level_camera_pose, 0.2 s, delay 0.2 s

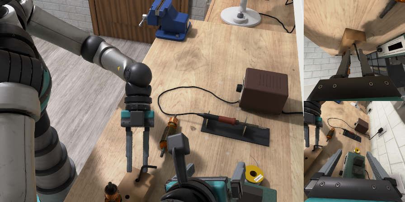R 110 448 293, 39 57 72, 91 -36 -21, 80. L -39 608 403, -1 62 -79, 100 0 -1, 26. Camera 1560, 0 69 72, 100 1 0
R528612323539557572591464479080 L490652351499562421600500499026

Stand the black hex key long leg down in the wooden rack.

L490651351499562421600500499044
